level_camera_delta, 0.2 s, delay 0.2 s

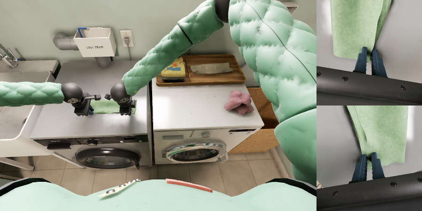R -157 708 433, 0 99 16, 0 -16 99, 12. L -368 709 430, 0 99 16, 0 16 -99, 11. Base. Head 0 56. Camera 723, 0 83 55, 100 0 0

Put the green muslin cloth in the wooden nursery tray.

R499499501510500500495 L500500502510500500496 B500500500
